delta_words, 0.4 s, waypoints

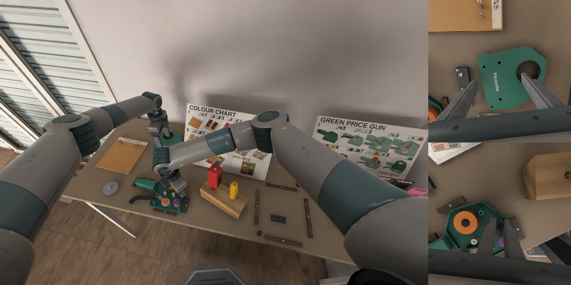R -141 721 338, 7 100 5, 67 -1 -74, 16. L -262 708 617, 1 100 0, 11 0 99, 96. Base. Camera 762, 0 76 65, 100 0 0

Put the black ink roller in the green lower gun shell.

R down 11 tipaway 0 close 16 L left 1 tipaway 0 B500500500
